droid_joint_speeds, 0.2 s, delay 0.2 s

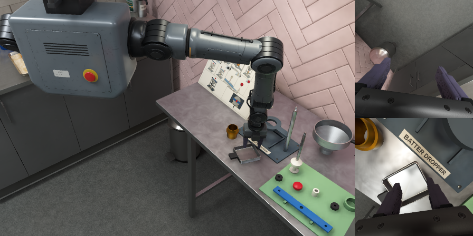R joints 26 87 -92 89 -17 -1 -96, 211 -597 63, 12 1 -99, 12 -99 0, 52. L joints 39 -2 -4 61 3 -100 2, 636 204 232, 0 0 -100, 0 100 0, 94. Torso joints 671. Base. Camera -885 -476 1159, 74 15 -66, 17 -99 -3

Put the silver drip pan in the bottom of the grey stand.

[-0.19, 0.06, -0.12, 0.35, 0.58, -0.49, 0.59, 0.44, 0.00, 0.00, 0.00, 0.00, 0.00, 0.00, 0.00, 0.00, 0.000, 0.000, 0.000, 0.00]
